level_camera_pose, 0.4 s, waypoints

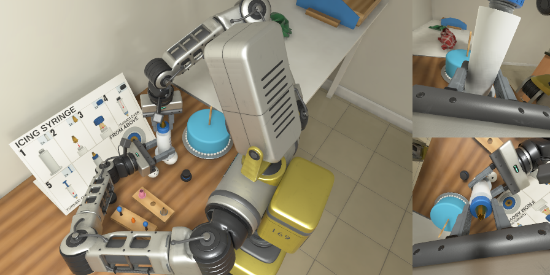R -83 780 636, 0 100 0, -98 0 -21, 37. L -75 889 642, 81 5 58, 58 0 -82, 45. Base. Camera 1915, 5 79 61, 100 -6 0
R479695409500600500402500479037 L481722411581505558558500418045 B500500500

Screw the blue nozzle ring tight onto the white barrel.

R479695409500600501427500568027 L481722411574505567567500425035
